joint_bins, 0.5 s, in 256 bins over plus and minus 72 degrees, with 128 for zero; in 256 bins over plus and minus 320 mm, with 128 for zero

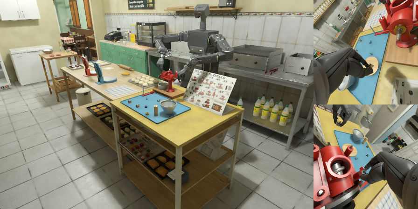R joints 89 31 -102 96 65 -44 39, 568 -19 228, 1 5 -100, 79 62 4, 2, tips 13 29 104, 13 50 105, 6 37 53, -9 36 47, -18 36 43. L joints 67 57 -77 93 81 -47 -6, 570 243 191, -1 0 -100, -78 63 1, 2, tips 17 -29 105, 13 -50 106, 5 -38 52, -9 -36 47, -18 -35 43. Torso joints 896. Base. Camera 1752 1483 765, -54 -73 -42, -80 60 -3

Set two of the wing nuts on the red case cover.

128 128 128 128 128 128 128 21 127 121 130 127 134 130 128 128 128 128 128 128 128 128 128 128 128 128 128 128 128 128 0 127 128 128 128 128 128 128 128 128 128 128 128 128 128 128 128 128 128 128
